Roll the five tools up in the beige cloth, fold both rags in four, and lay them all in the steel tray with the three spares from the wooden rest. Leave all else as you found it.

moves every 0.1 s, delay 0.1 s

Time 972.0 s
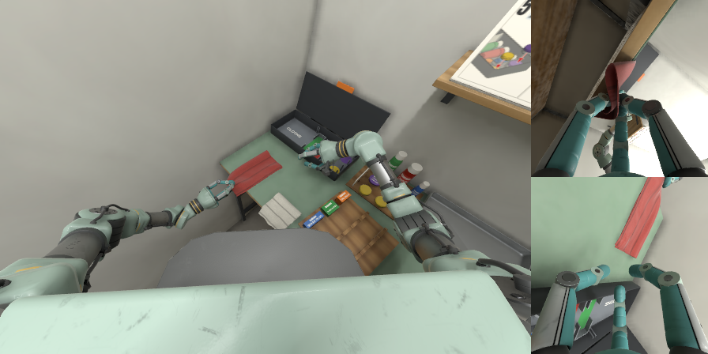C557 R542649372434568531457432559032t500476647i521512647m480512647e599617285 L465671353577500564443456569000t500505647i506492648m493500647e402611283 E497556

hold
hold
hold
L500489498500498502500
L501480498501496505500
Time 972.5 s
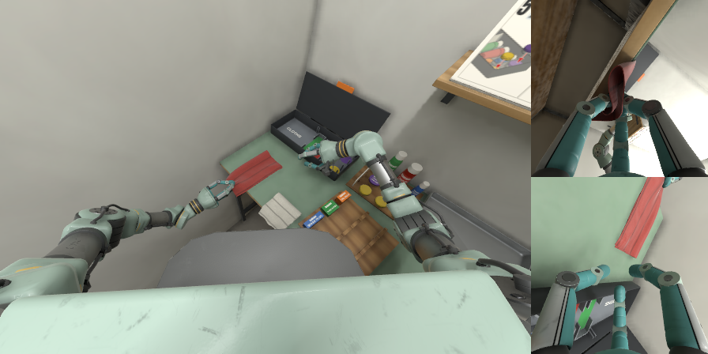C557 R542649372434568531457432559032t500476647i521512646m480512647e599617285 L465671353577500564443456569000t500505647i505492648m493500647e401610283 E497556

L502473498501495507500
L503470497501495507500
L503470496501495507500
L503470496502495507500
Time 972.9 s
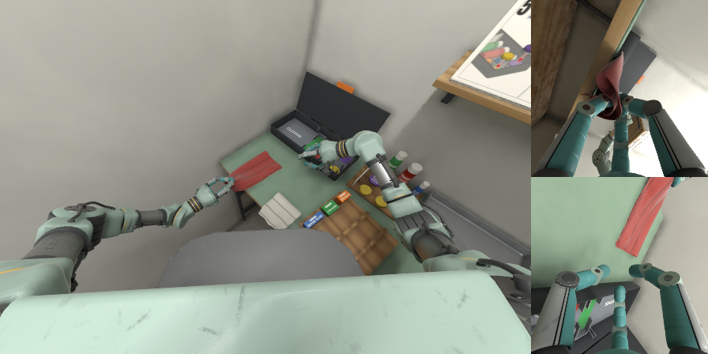C557 R542648372434568531457432559032t500476647i521512646m480512647e599617285 L465662353572506569442451565000t500505647i505492648m493500647e392603281 E497556

L503471496502495508500
L504472496502495508500
L504472495502495508500
L504472495502495508500
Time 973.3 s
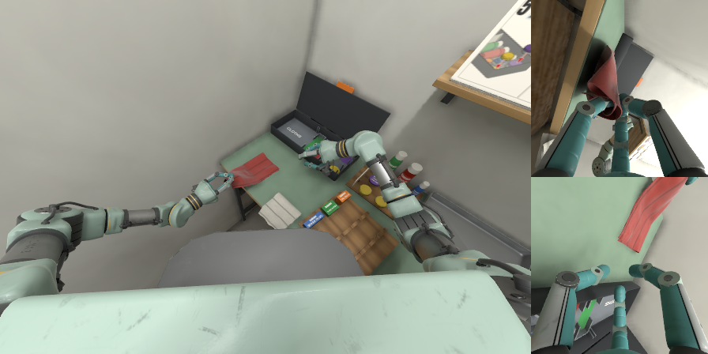C557 R542649372434568531457432559032t500476647i521512647m480512647e599617285 L466653352567511573443444560000t500505647i505492648m492500647e386599278 E497556

L504473495502495508500
L504474495502495508500
L505474495502495508500
L504474495501495508500
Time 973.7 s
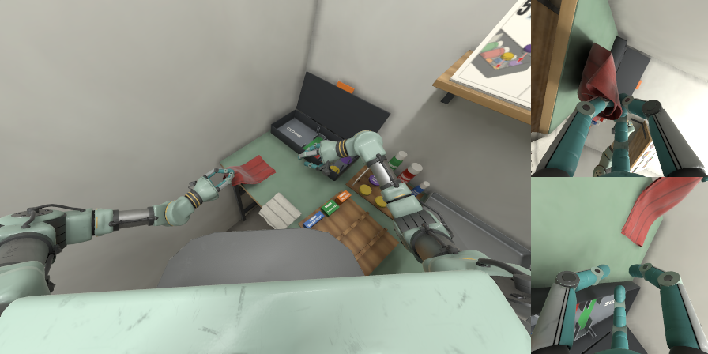C556 R542648372434568531457432559032t500476647i521512647m480512647e599617285 L467646351562515577444439557000t500505647i505492648m492500647e382597275 E497556

L504474495499496508500
L504475495496497508500
L505475494494498508500
L505474493492499508500
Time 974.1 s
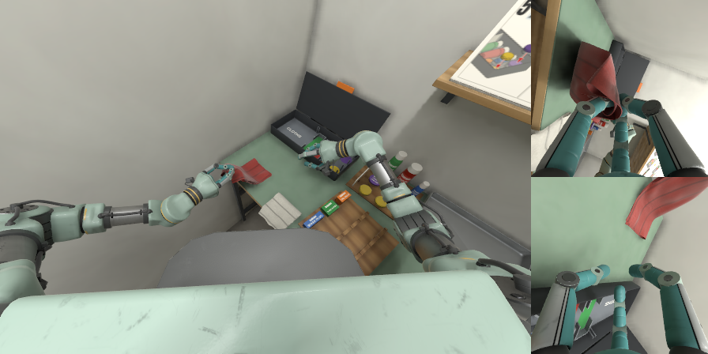C556 R542649372434568531457432559032t500476647i521512646m480512647e599617285 L469637350557523579448435556000t500505647i505492648m492500647e379590277 E497556

L505474493492499508500
L505474492492499508500
L506476492492499508500
L506476492492499508500e503467522
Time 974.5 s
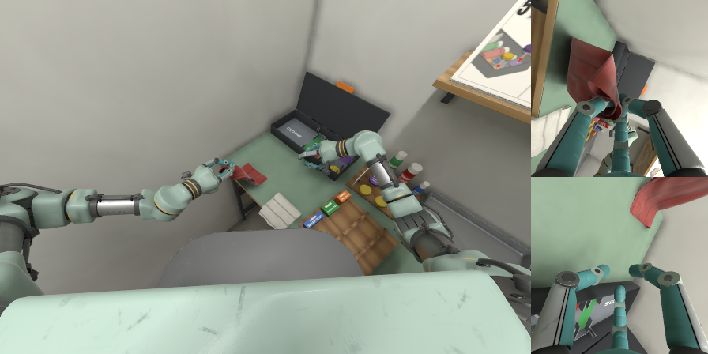C557 R542649372434568531457432559032t500476647i521512646m480512647e599617285 L470630347553535577453436561000t500505647i505492648m492500647e378581282 E497556

L506477492492499508500
L505478493492498508500
L505479493492498508500
L505481493492499508500
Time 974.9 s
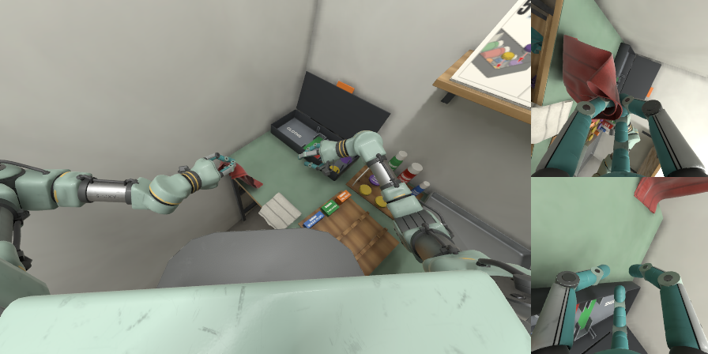C557 R542648372434568531457432559032t500476647i521512646m480512647e599617285 L472624346549544575457438565000t500505647i505492648m492500647e379573287 E497556

L504483494492499508500
L503485495491499508500
L503486495490499508500
L503486497488500508500
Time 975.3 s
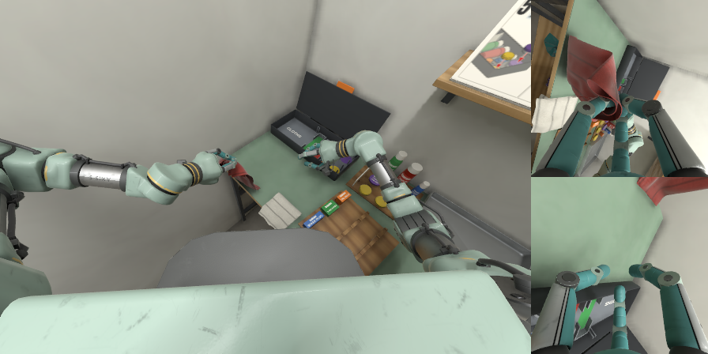C557 R542648372434568531457432559032t500476647i521512647m480512647e599617285 L473618344543557570462441571000t500505647i505492648m492500647e382561294 E497556

L503487497487500508500
L503488497486500508500
L503488497486500509500
L503488498487500509500
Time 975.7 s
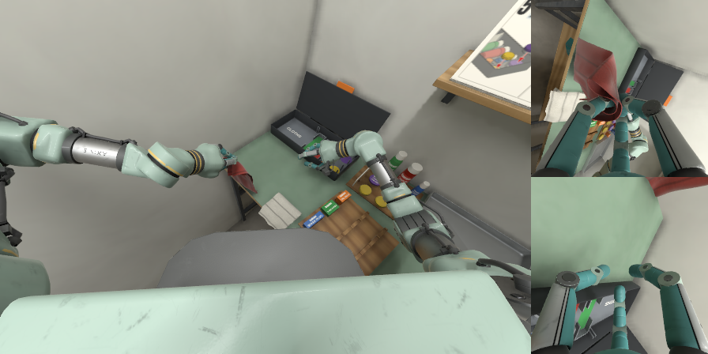C557 R542648372434568531457432559032t500476647i521512646m480512647e599617285 L474615343538569562466448579000t500505647i505492648m492500647e385551298 E497556

L503489498487500508500
L502490498486500508500
L502490498486500508500
L502490499486500508500
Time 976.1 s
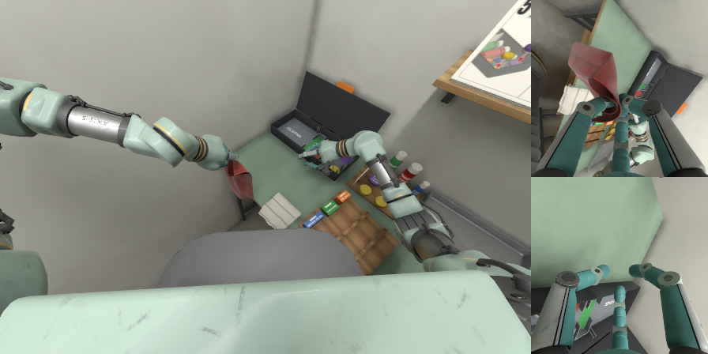C557 R542648371434568531457432559032t500476647i521512646m480512647e599617285 L474613342531581550471458586000t500505647i504492648m492500647e392538302 E497556

L502491499486500508500
L502492499487500508500
L502493499487500508500
L502494500487500508500
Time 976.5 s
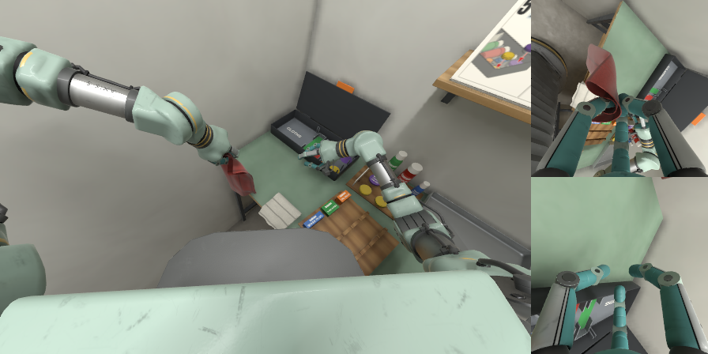C557 R542648371434568531457432559032t500476647i521512647m480512647e599617285 L475610342523591535474471592000t500505647i504492647m492500647e401523305 E497556

L502495500486500508500i468524468
L502496500487500507500
L501497499490500505500
hold
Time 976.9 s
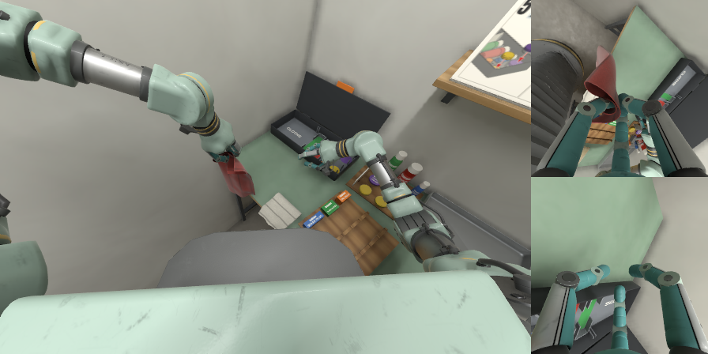C557 R542648371434568531457432559032t500476647i521512647m480512647e599617285 L475609342516596523476481595000t500505647i503492647m492500647e407518307 E497556

hold
hold
hold
hold
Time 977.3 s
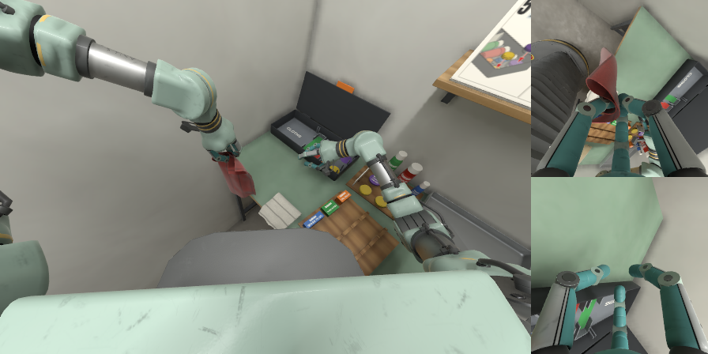C557 R542648371434568531457432559032t500476647i521512646m480512647e599617285 L475609342514597520476484596000t500505647i503492647m492500647e409517308 E497556

hold
hold
hold
L499499498
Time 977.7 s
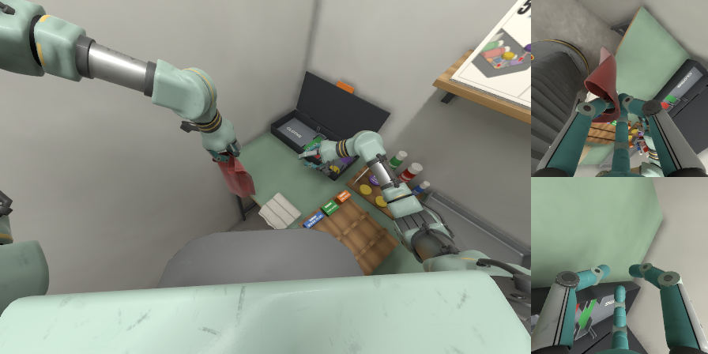C557 R542648371434568531457432559032t500476647i521512647m480512647e599617285 L475609342514597520476484596000t500505647i503492647m492500647e409518308 E497556

hold
hold
hold
hold
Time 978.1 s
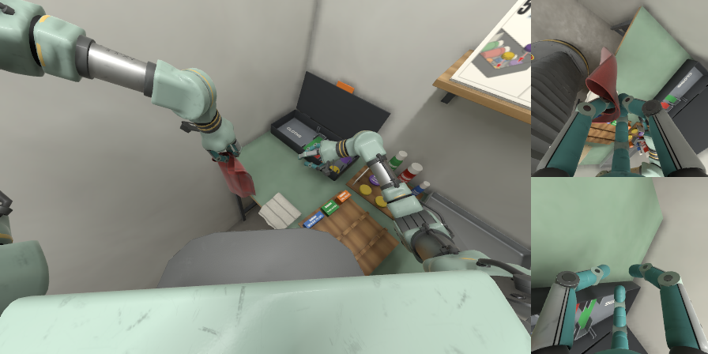C557 R542648371434568531457432559032t500476647i521512646m480512647e599617285 L475610342514597520476484596000t500505647i503492647m492500647e409518308 E497556

hold
hold
hold
hold
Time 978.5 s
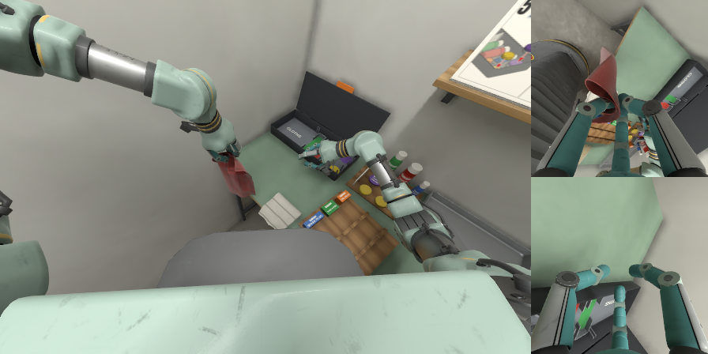C557 R542648371434568531457432559032t500476647i521512647m480512647e599617285 L475610342514597520476484596000t500505647i503492647m492500647e409518308 E497556

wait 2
R499498498504495498500
R499497498509491496500
R499496498513487494500
R500495497514486494500
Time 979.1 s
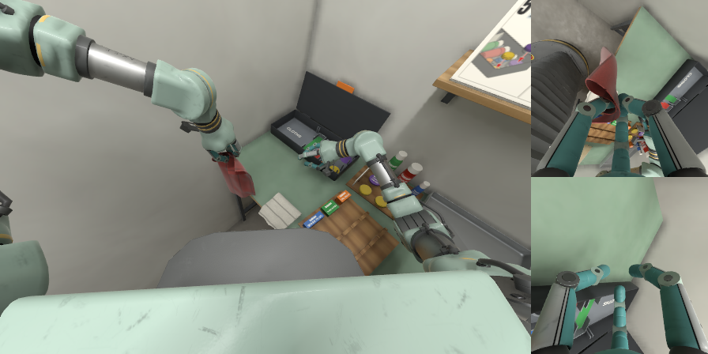C557 R542648371434568531454430555032t500476647i521512646m480512647e599617285 L475610342514597520476484596000t500505647i503492647m492500647e409518308 E497556

R500495497514485493500
R500495497514485493500
R499496498514485493500
R499496498514485494500
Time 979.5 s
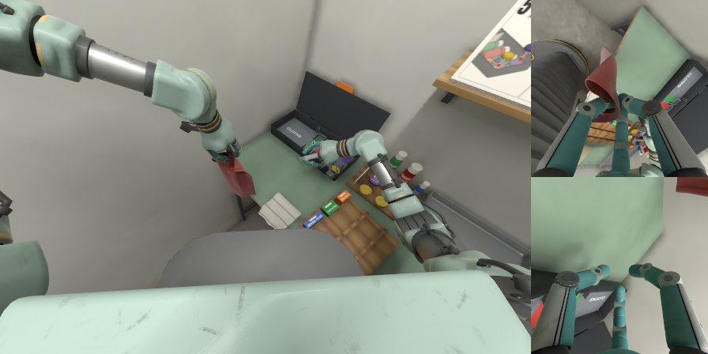C557 R542647371434568531441427535032t500476647i521512646m480512647e600617285 L475610342514597520476484596000t500505647i503492647m492500647e409518308 E497556

R499495498514485494500
R499495497514485494500
R499495497514485493500
R499496497514485493500
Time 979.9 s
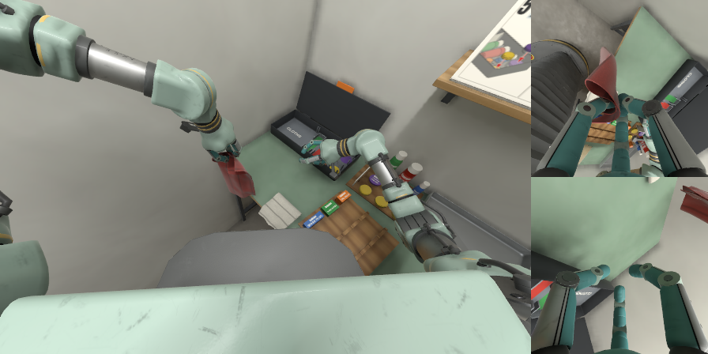C557 R542646370433568530432428512032t500476647i521512646m480512647e600617285 L475610342514597520476484596000t500505647i503492647m492500647e409518308 E497556

R499496497514485493500
R500496497514485494500
R500495498514485494500
R500496498513486494500
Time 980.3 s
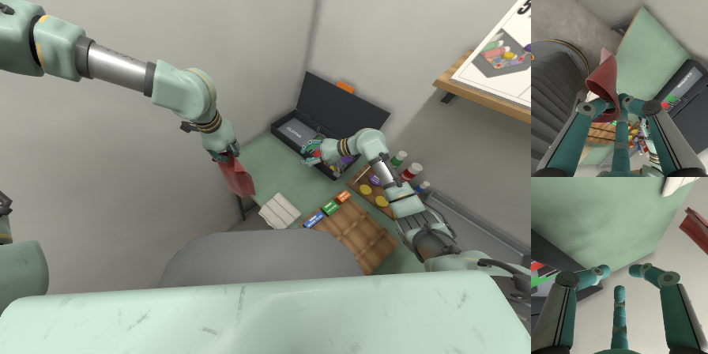C557 R542645370433568530427433489032t500476647i521512647m480512647e600616285 L475610342514597520476484596000t500505647i503492647m492500647e409518308 E497556

R499496498509490495500
R499497498505494497500
Re495502502
hold
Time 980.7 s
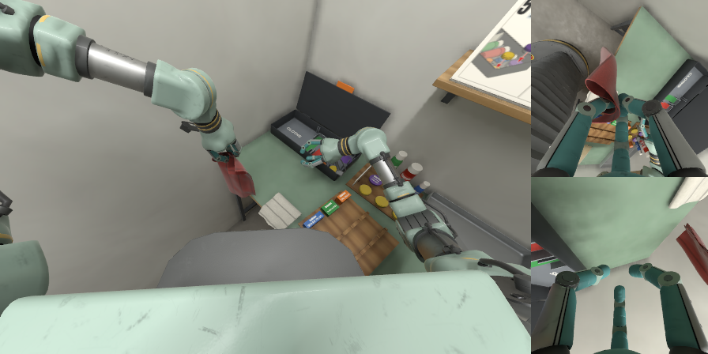C557 R542645369433568529426440471032t500476647i521512647m480512647e600616285 L475610342514597520476484596000t500505647i503492647m492500647e409518308 E497556

hold
L499499499
hold
L499499498500503501500
